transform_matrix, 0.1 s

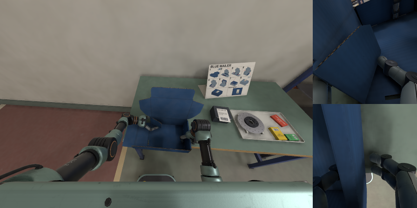R 372 -218 817, 0 6 -100, -10 -99 -6, 36, tips 0 -36 145, 12 16 146, -12 18 146. L 507 -5 825, -1 -96 -27, -91 12 -39, 40, tips 0 30 145, 12 -28 147, -12 -26 147. Base. Head 0 52. Camera 124 1 1545, 62 0 -78, 0 -100 0
right matrix: 0.995 -0.097 0.004 0.372 -0.097 -0.994 0.058 -0.218 -0.001 -0.058 -0.998 0.817; gripper: 0.036; thumb: 0.000 -0.036 0.145; index: 0.012 0.016 0.146; middle: -0.012 0.018 0.146
left matrix: -0.404 -0.915 -0.008 0.507 -0.243 0.115 -0.963 -0.005 0.882 -0.387 -0.269 0.825; gripper: 0.040; thumb: 0.000 0.030 0.145; index: 0.012 -0.028 0.147; middle: -0.012 -0.026 0.147
base: 0.000 0.000 0.000
head: 0.000 0.900

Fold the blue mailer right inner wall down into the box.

right matrix: 0.995 -0.097 0.003 0.374 -0.097 -0.994 0.058 -0.218 -0.003 -0.058 -0.998 0.817; gripper: 0.039; thumb: 0.000 -0.031 0.145; index: 0.012 0.025 0.146; middle: -0.012 0.025 0.146
left matrix: -0.418 -0.909 0.008 0.507 -0.262 0.112 -0.959 -0.005 0.870 -0.402 -0.285 0.815; gripper: 0.044; thumb: 0.000 0.035 0.146; index: 0.012 -0.024 0.147; middle: -0.012 -0.027 0.147
head: -0.002 0.899
